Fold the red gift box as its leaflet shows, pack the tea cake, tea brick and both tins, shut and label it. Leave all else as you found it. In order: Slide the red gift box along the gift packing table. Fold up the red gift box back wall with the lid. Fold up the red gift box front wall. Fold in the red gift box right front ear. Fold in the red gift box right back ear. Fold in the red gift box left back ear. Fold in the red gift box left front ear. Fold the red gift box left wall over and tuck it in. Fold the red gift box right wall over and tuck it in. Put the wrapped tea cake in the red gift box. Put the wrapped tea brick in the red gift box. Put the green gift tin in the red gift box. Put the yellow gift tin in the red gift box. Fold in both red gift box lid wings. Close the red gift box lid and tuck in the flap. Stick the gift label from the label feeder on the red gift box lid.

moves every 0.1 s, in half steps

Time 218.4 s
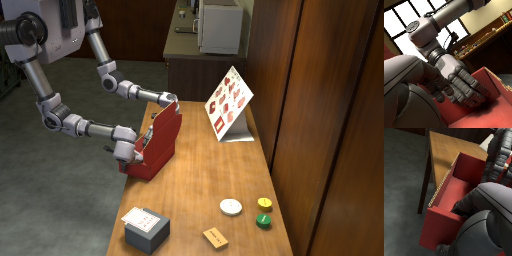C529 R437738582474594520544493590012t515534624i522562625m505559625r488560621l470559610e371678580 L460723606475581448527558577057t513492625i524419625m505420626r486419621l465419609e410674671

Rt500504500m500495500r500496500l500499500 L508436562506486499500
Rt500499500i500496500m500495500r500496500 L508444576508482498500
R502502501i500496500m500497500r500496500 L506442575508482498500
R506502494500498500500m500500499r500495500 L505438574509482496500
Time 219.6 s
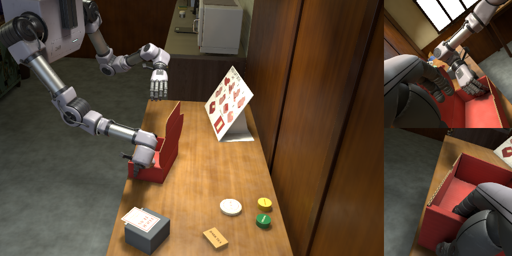C529 R451739573470594514523493597004t515536624i521555626m505555625r489555621l470556609e393667571 L462682650500593464498536593052t515487624i524419625m505420626r486419621l465419609e396673723

R527500484500488500500i499484493l499500500 L498464529508490498500
R516500489500492500500 L500484512
R510500492
hold
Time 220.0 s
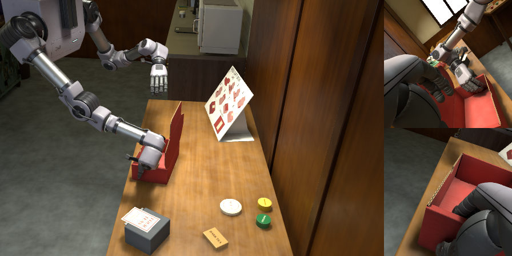C529 R454738571469594513518493598004t515535624i521554625m505555625r489555621l470557609e403659568 L462679653501594466495534594052t515487624i524419625m505420626r486419621l465419609e397668731

L500500500
hold
hold
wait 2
R502500501
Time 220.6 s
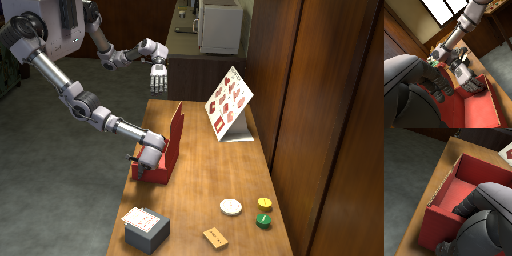C529 R454739571469594513519493598004t515535624i521554625m505555625r489555621l470557609e403659568 L462679653501594466496534594052t515487624i524419625m505420626r486419621l465419609e397668731

R504500500500498500500 L502500501
hold
L502500501
hold
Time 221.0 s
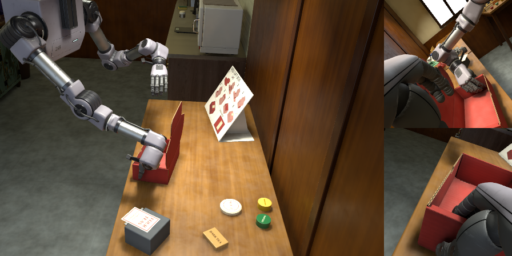C529 R455739571469594513518493598004t515535624i521554625m505555625r489555621l470557609e405657568 L463679653501594466496534594052t515487624i524419625m505420626r486419621l465419609e397668731

hold
Rt501513496i499492497m500497499r500499500
Rt499500500i500499500m500499500r500500501
Rt500499500i500501500m500501500r500501500l500501500
hold
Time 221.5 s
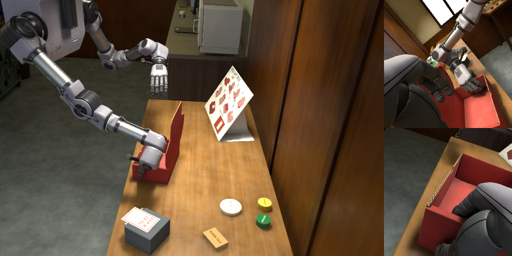C529 R455739571469594513518493598008t515533625i521555626m505556625r488555622l470557609e405657568 L462679653501594466496534594052t515487624i524419625m505420626r486419621l465419609e397668731

Rt500500499i500501500m500501500r500501499l500502500
Ri500501500m500502500r500502500l500502500
Rt500496500i501505500m500505500r500505500l499505500
Rt500492500i501510499m500509500r499509500l498508500
Rt500490500i501512499m500511500r499510500l498509500
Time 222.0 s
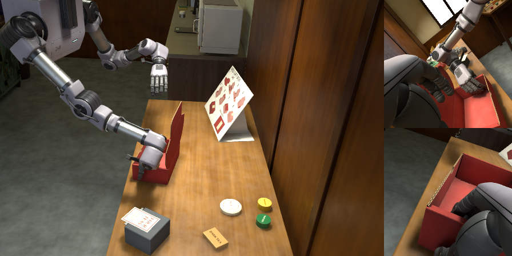C529 R455739571469594513518493598020t515528624i522563625m505563625r488563621l468564609e405657568 L462679653501594466496534594052t515487624i524419625m505420626r486419621l465419609e397668731

Rt500490500i501512500m500512500r499511500l498510501
Rt500490500i501511500m500511500r499512500l498512500
Rt500489500i501511500m500511500r499512500l498511500
Rt500489500i501511500m500511500r499512500l498509500
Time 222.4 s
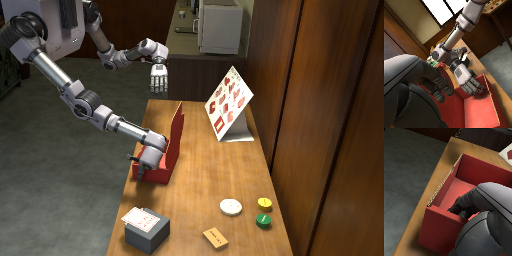C529 R455739571469594513518493598047t515515624i523577625m505577625r487577621l465578609e405657568 L462679653501594466496534594052t515487624i524419625m505420626r486419621l465419609e397668731

Rt500489500i501511500m500511500r499511500l498511500
Rt500490500i501510500m500510500r499510500
Rt500494500m500507500l499504500
hold
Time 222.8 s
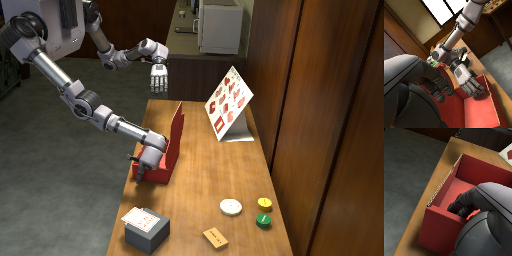C529 R455739571469594513518493598070t515504624i524589625m505589625r485589621l464587609e405657568 L462679653501594466496534594052t515487624i524419625m505420626r486419621l465419609e397668731

Rl500501500
Rr500501500l500502500
hold
R499496502501500503500l500501500
R493484503505498508500
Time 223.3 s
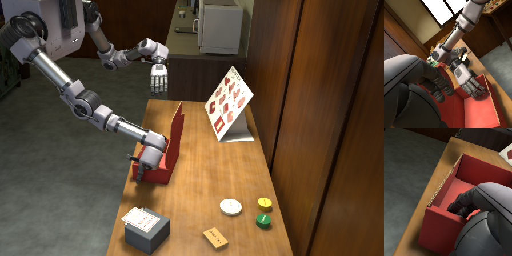C529 R455739571469594513518493598070t514504624i524589625m505589625r485589621l463588609e405657568 L462679653501594466496534594052t515487624i524419625m505420626r486419621l465419609e397668731

R494474501507496504500
R498464499505498492500
R498456499506502483500
R497448498509504475500
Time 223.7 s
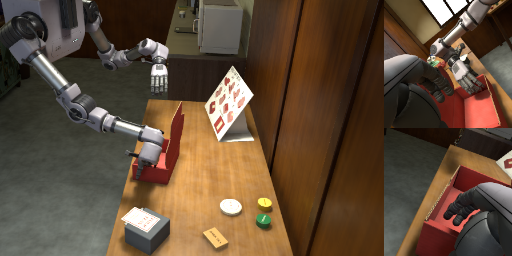C529 R454732572471594516516489598070t514504624i524589625m505589625r485590621l463589609e398663569 L463679653501594466496534594052t515487624i524419625m505420626r486419621l465419609e397668731

R499442494514504471500
R502438494517506470500
R503436495517506473500
R501434498
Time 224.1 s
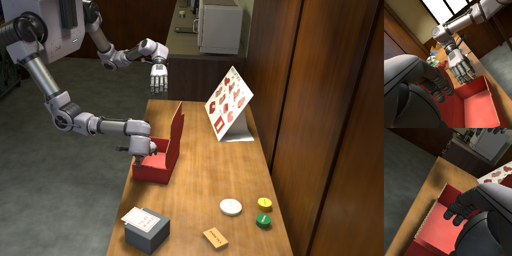C529 R455720571491596525516476596070t514504624i524589625m505589625r485590621l463589609e385671566 L462679653501594466496534594052t515487624i524419625m505420626r486419621l465419609e397668731

R500438500504500493500
R502462501
R500490500502500501500
R500500500
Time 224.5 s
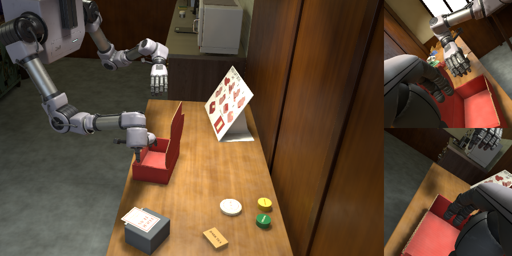C529 R455710571496596528515473595070t514504624i524589625m505589625r485590621l463589609e384672565 L462679653501594466496534594052t515487624i524419625m505420626r486419621l465419609e397668731

hold
Ri500501500
Rt500498501i500504501m500502501r500497500
Rt500492501i501509501m500507501r502482495l502489502
Rt501487499i501512500m500512500r503458477l507466496
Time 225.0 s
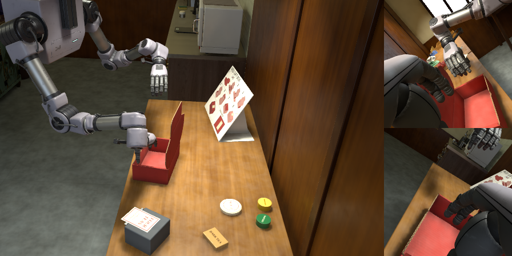C529 R455710571496596529516472595082t514499625i525596626m505594626r486577619l465582611e384671565 L462679653501594466496534594052t515487624i524419625m505420626r486419621l465419609e397668731

Rt501487498i501511498m500514499r503455453l510448472
Ri501507498m500510499r501473455l507462452
Rr500492472
Rr500499491l500500479
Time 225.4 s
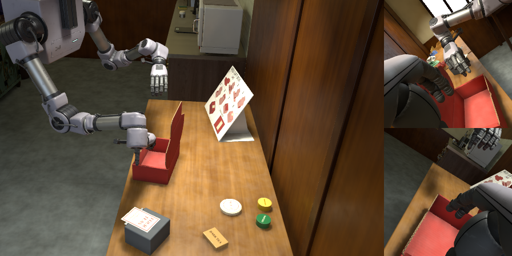C529 R455710571496596529516472595096t515488623i526605624m505606625r489540571l473536567e384671565 L462679653501594466496534594052t515487624i524419625m505420626r486419621l465419609e397668731

Rr500500495
R499500494500502500500l500501496
R496502483499508502500
R492506464496514502500
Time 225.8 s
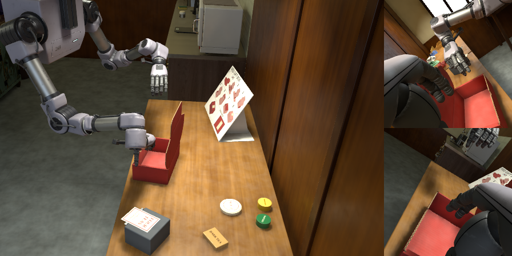C529 R455710569496596528520473594096t515488623i526605624m505606625r489540567l473537560e383672564 L462679653501594466496534594052t515487624i524419625m505420626r486419621l465419609e397668731

R485510438494524506500
R481512419493534507500
R478510412493536507500
R478510412493536507500
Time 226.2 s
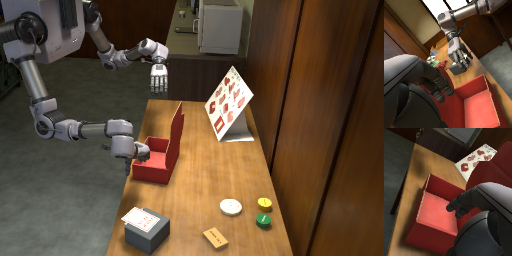C529 R451712554497597524539479589096t515488623i526605624m505606625r489540566l473537559e374672553 L462679653501594466496534594052t515487624i524419625m505420626r486419621l465419609e397668731

R478510412493536507500
R478510412491536506500
R477508414491536506500
R476508416493536507500
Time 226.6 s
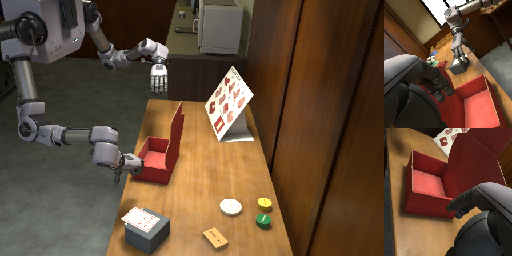C529 R446714533498598519565487575096t515488623i526605624m505606625r489540566l473537559e364670542 L462679653501594466496534594052t515487624i524419625m505420626r486419621l465419609e397668731

R473508412493538507500
R473506412491538506500
R471506415491536506500
R473506416492536505500
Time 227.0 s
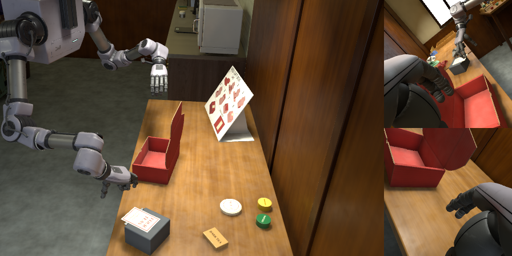C529 R441716516497599515582494557096t515488623i526605624m505606625r489540566l473537559e354666532 L462679653501594466496534594052t515487624i524419625m505420626r486419621l465419609e397668731

R471506415492536505500
R468504416492536505500
R467504415493536503500
R463504412493538503500
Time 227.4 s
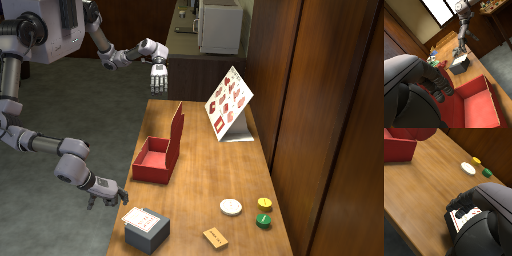C529 R434717495498599511595499530096t515488623i526605624m505606625r489540566l473537559e346661525 L462679653501594466496534594052t515487624i524419625m505420626r486419621l465419609e397668731

R464504415493536503500
R464504415493536503500
R462502414492538502500
R460500415492538502500
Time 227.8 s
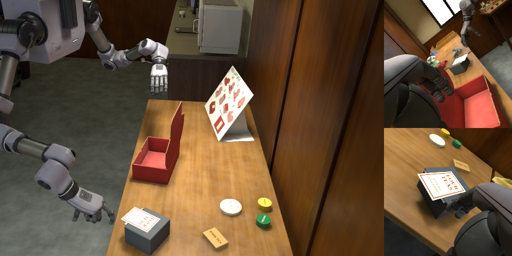C529 R426717477498600506600502502096t515488623i526605624m505606625r489540566l473537559e339656519 L462679653501594466496534594052t515487624i524419625m505420626r486419621l465419609e397668731

R457500415492536502500
R455500414492538502500
R456500417493536500500
R459500424493534500500
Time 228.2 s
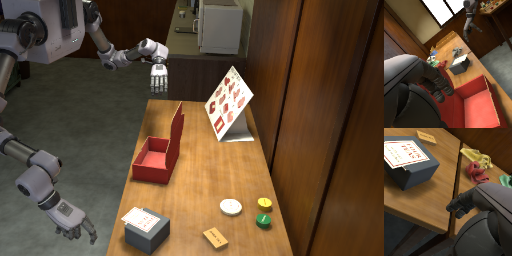C529 R417717461499600503598502478096t515488623i526605624m505606625r489540566l473537559e335651515 L462679653501594466496534594052t515487624i524419625m505420626r486419621l465419609e397668731

R468500442494526501500
R479500465497516501500
R489498484497508501500
R496500495
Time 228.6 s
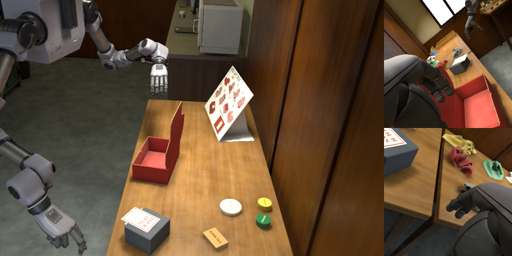C529 R412717452498600500594502465096t515488623i526605624m505606625r489540566l473537559e334649514 L462679653501594466496534594052t515487624i524419625m505420626r486419621l465419609e397668731

hold
hold
B501500501
B504501509
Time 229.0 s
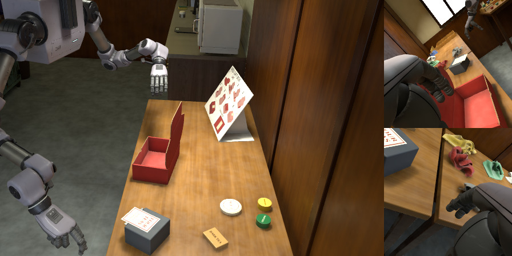C529 R413717452498600500594502465096t515488623i526605624m505606625r489540566l473537559e334649514 L462679653501594466496534594052t515487624i524419625m505420626r486419621l465419609e397668731

B510503521
B516505535
B522507548
B528508559
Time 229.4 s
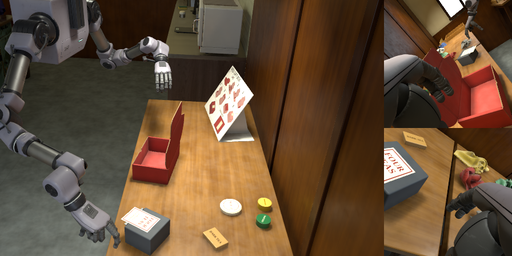C529 R442717460498600500597502476096t515488623i526605624m505606625r489540566l473537559e352649513 L468679666505594466485534593052t515487624i524419625m505420626r486419621l465419609e395668735

B531509566
B534510573
B536511577
B536512577
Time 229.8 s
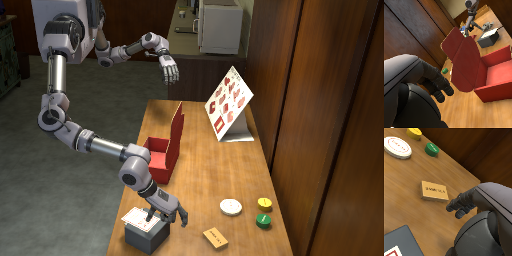C529 R486717480498600499600502495096t515488623i526605624m505606625r489540566l473537559e393649516 L474679687512594468468534588052t515487624i524419625m505420626r486419621l465419609e388668742

B535511576
B533511572
B529509563
B525508555
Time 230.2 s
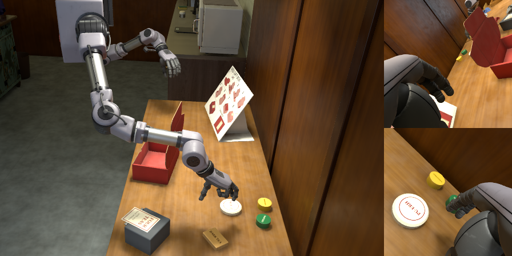C529 R531717513498600499599502516096t515488623i526605624m505606625r489540566l473537559e432649528 L475679712518594471450534579052t515487624i524419625m505420626r486419621l465419609e380668748

B520506544
B514504532
B508502517
hold
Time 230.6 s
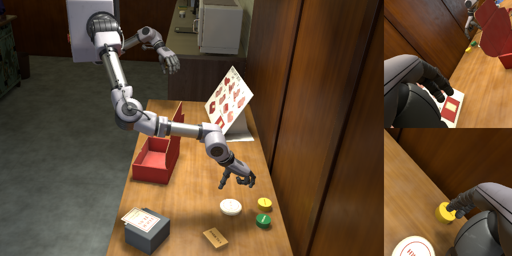C529 R550717531498600499597502526096t515488623i526606624m505606625r489540566l473537559e449649536 L474679725521594473442534574052t515487624i524419625m505420626r486419621l465419609e376668750

hold
hold
hold
hold
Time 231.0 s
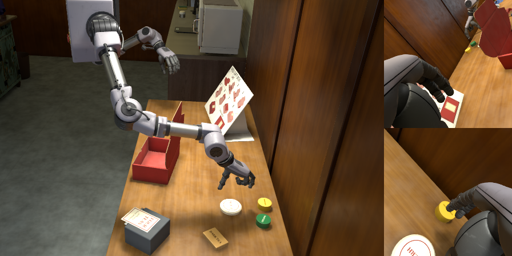C529 R549717531498600499597502526096t515488623i526605624m505606625r489540566l473537559e449649536 L474679724521594473442534574052t515487624i524419625m505420626r486419621l465419609e376668750

hold
hold
R500524500
R498552499501502498500
R497578501
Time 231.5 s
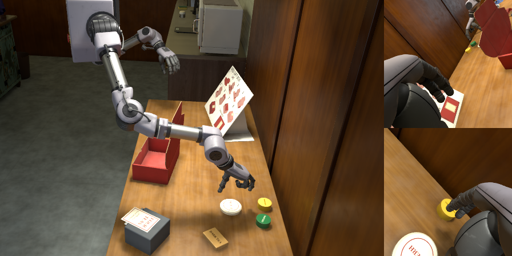C529 R549722531499600499597501525096t515488623i526605624m505606625r489540566l473537559e450652539 L474679724521594473442534574052t515487624i524419625m505420626r486419621l465419609e376668750

R498590499502502497500
R500584500
R500564500
R500542500
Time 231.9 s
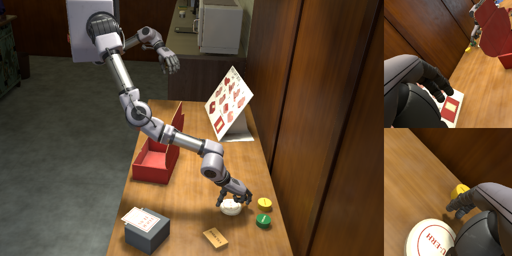C529 R549739531500600501597500524096t515488623i526605624m505606625r489540566l473537559e458657550 L474679724521594473442534574052t515487624i524419625m505420626r486419621l465419609e376668750

R500524500
hold
R500502500
hold
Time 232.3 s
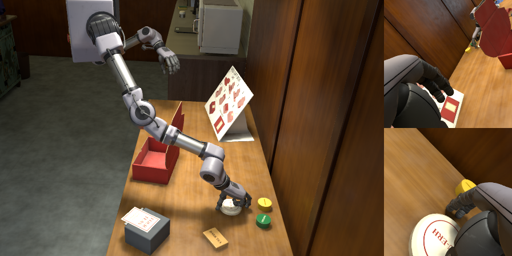C529 R549742531500600500597500524096t515488623i526605624m505606625r489540566l473537559e460657552 L474679724521594473442534574052t515487624i524419625m505420626r486419621l465419609e376668750

hold
hold
hold
R499500497
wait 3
Rt500503501i499492501m500496500
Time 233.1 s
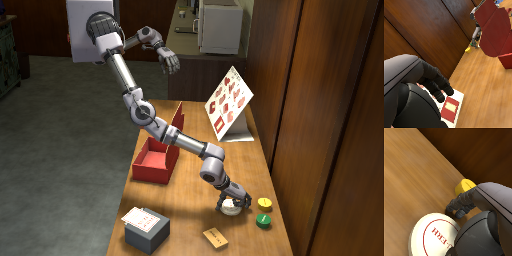C529 R549742530500600500597500524096t515488623i526605624m505606625r489540566l473537559e460657552 L474679724521594473442534574052t515487624i524419625m505420626r486419621l465419609e376668750

Rt500504501i499491501m500495500
Rt500505501i499492501m500495500
Rt500504500i499494500m500495500
Rt500506500i499494500m500495500
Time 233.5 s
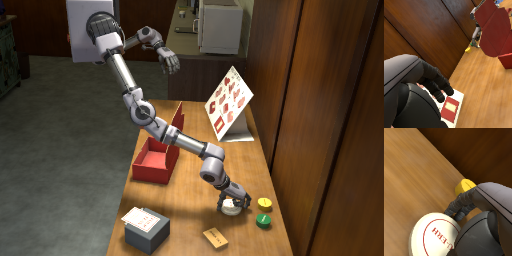C529 R549742530500600500597500524090t515493624i525595625m505600625r489540566l473537559e460657552 L474679724521594473442534574052t515487624i524419625m505420626r486419621l465419609e376668750

Rt500506500m500495500
Rt500501500i500499500m500495500
Rm500495500
Rm500495500
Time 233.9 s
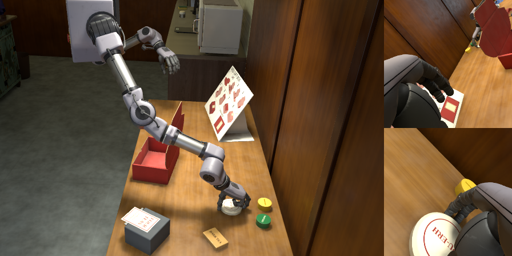C529 R549742530500600500597500524083t515495624i525593625m505593625r489540566l473537559e460657552 L474679724521594473442534574052t515487624i524419625m505420626r486419621l465419609e376668750

Rm500495500
Rm500495500
Rt500507501i500497500m500499500r500500499
Rt500513502i500495501m500497500r500500497l500500498
Rt500519502i499492501m500495500
Rm500493500r500500497l500500497
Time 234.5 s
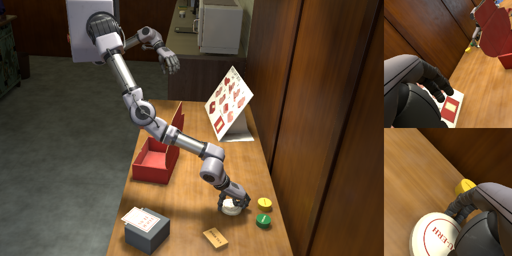C529 R549742530500600500597500524080t515497624i525592625m505591625r489540565l473537558e460657552 L474679724521594473442534574052t515487624i524419625m505420626r486419621l465419609e376668750

Ri499491500m500492499r500500497
Rt501515501r500500497l500500498
Rr500500497l500500498
Rr500500497l500500498
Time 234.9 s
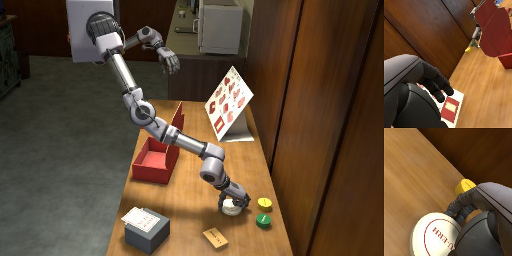C529 R549742530500600500597500524078t514498624i525591625m505591625r489540560l473537555e460657552 L474679724521594473442534574052t515487624i524419625m505420626r486419621l465419609e376668750

hold
Rr500501497l500501498
hold
R500496500
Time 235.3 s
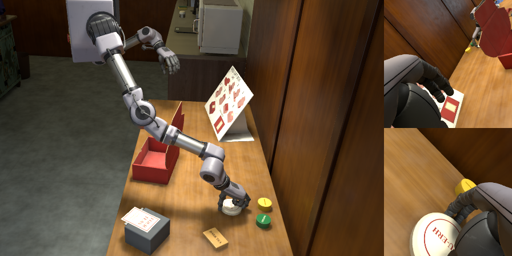C529 R549742530500600500597500524078t514497624i525591625m505590625r488541557l473538553e460657552 L474679724521594473442534574052t515487624i524419625m505420626r486419621l465419609e376668750

R500488500t502515502m500493500r500501499l500501498
R499470497
R501446498
R502432515503494499500
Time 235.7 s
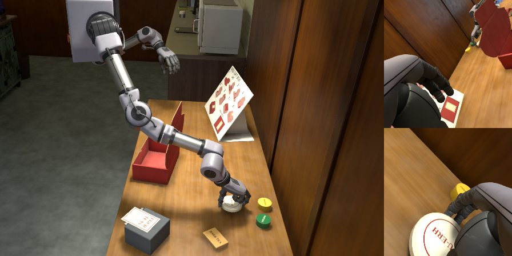C529 R549736530500600500597500524079t515497625i525591625m505590625r488542556l472539551e455657547 L474679724521594473442534574052t515487624i524419625m505420626r486419621l465419609e376668750

R505428548507484500500
R505434577510478499500
R504444590511478498500
R500452593513478499500
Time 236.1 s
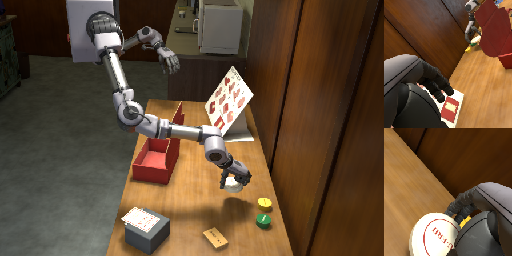C529 R550722544501600505593497537079t515497625i525591625m505590625r488542556l472539551e450654541 L474679724521594473442534574052t515487624i524419625m505420626r486419621l465419609e376668750

R496458595514478500500
R495460597515480498500
R490460601515480498500
R484462599515482498500
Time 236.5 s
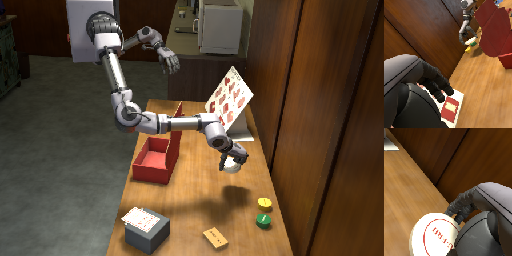C529 R549714562501599514587493548079t515497625i525591625m505590625r488542556l472539551e448655541 L474679724521594473442534574052t515487624i524419625m505420626r486419621l465419609e376668750

R482460598517482496500
R480462594515482498500
R477462592514482497500
R473458594515482495500
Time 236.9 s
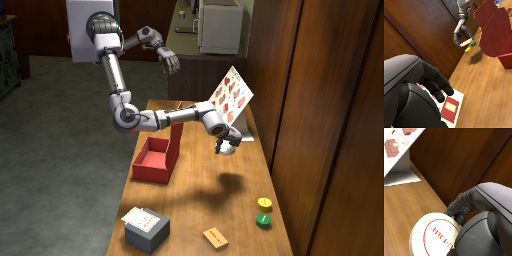C529 R544705586500597525579484560079t515497625i525591625m505590625r488542556l472539551e446658544 L474679724521594473442534574052t515487624i524419625m505420626r486419621l465419609e376668750

R470458592517482496500
R466458590515482498500
R465458589515482498500
R458456587517482496500
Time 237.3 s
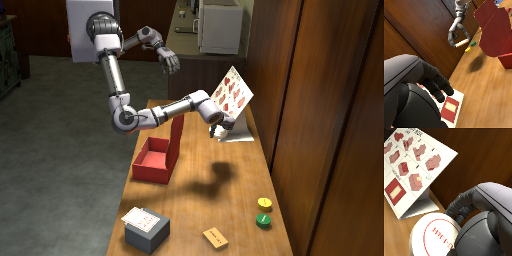C529 R538697603499594534571477566079t515497625i525591625m505590625r488542556l472539551e444661547 L474679724521594473442534574052t515487624i524419625m505420626r486419621l465419609e376668750

R455456585517482496500
R452456583515482495500
R449456579515484495500
R444456576514484497500
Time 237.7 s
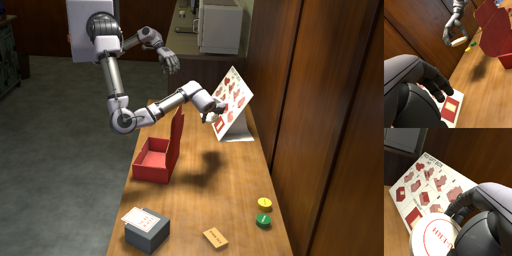C529 R527687623497589545560466572079t515497625i525591625m505590625r488542556l472539551e441666552 L474679724521594473442534574052t515487624i524419625m505420626r486419621l465419609e376668750

R439456573515484498500
R435460568517486496500
R429462566517486496500
R422468562514488497500
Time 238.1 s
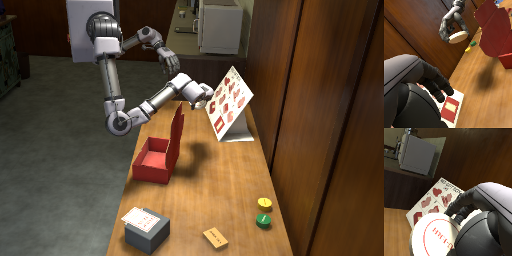C529 R512678639494584554551456574079t515497625i525591625m505590625r488542556l472539551e435672560 L474679724521594473442534574052t515487624i524419625m505420626r486419621l465419609e376668750

R415478555512490500500
R407496542510494504500
R407518526505500508500
R411540509498506511500t500515501r500501500l500501500
